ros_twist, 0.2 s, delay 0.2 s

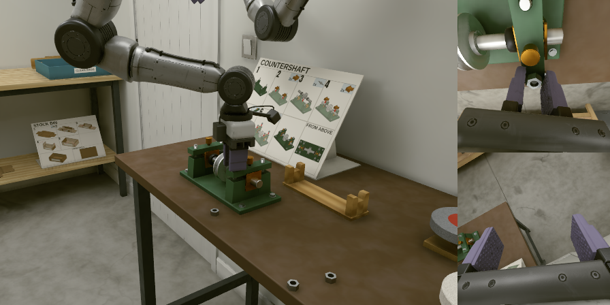R 593 -162 454, 25 72 -64, 94 -34 -1, 94. L 26 86 104, 0 0 -100, -96 27 0, 24. Base. Camera -651 594 437, 76 -55 -34, -58 -81 2

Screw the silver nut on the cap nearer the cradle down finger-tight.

right_twist: {linear: {x: 0.000, y: 0.000, z: 0.000}, angular: {x: 0.00, y: 0.00, z: 0.00}}
right_gripper: {position: 0.094}
left_twist: {linear: {x: 0.004, y: 0.000, z: 0.001}, angular: {x: 0.00, y: 0.01, z: 2.09}}
left_gripper: {position: 0.024}
cmd_vel: {linear: {x: 0.000, y: 0.000}, angular: {z: 0.00}}
